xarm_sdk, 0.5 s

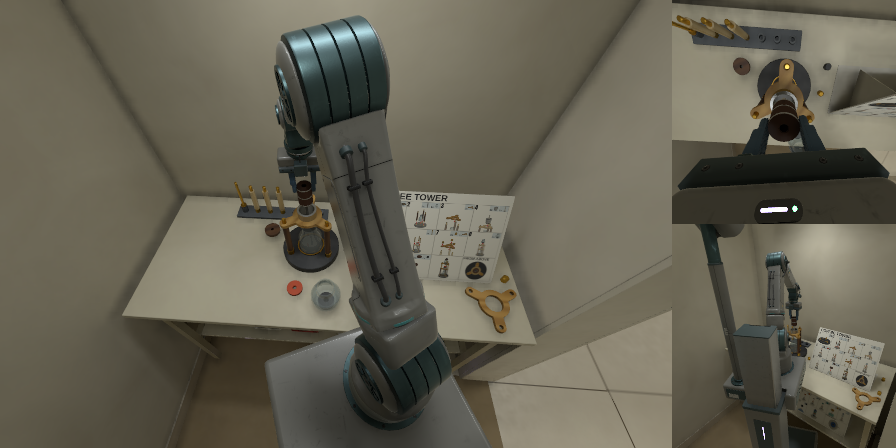R 557 22 312, 0 0 -100, -25 -97 0, 42. Base. Head -19 52. Camera -5 125 862, 58 -21 -79, -33 -94 0
arm.set_servo_cartesian([557.4, 21.8, 311.7, -179.9, -0.1, -14.6])
arm.set_gripper_position(321)
base.move(0.0, 0.0, 0.0)
head.move(-19.4, 51.8)

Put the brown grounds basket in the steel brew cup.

arm.set_servo_cartesian([557.1, 23.1, 292.7, -179.9, -0.1, -14.6])
arm.set_gripper_position(244)
